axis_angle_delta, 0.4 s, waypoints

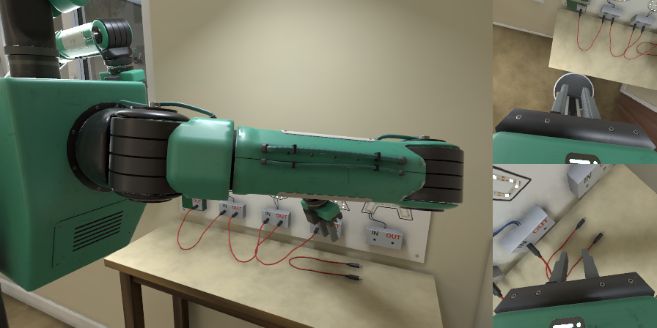R 628 -342 120, 37 -20 -91, -48 -88 0, 26. L 337 132 464, 20 4 -98, 15 -99 -1, 26. Camera -210 -586 532, 82 52 -23, 54 -84 0

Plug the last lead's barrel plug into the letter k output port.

right position: -0.5 -4.5 -1.3; rotation: 0.00 0.00 -1.00 28.5; gripper: 3.2
left position: 0.0 0.0 0.0
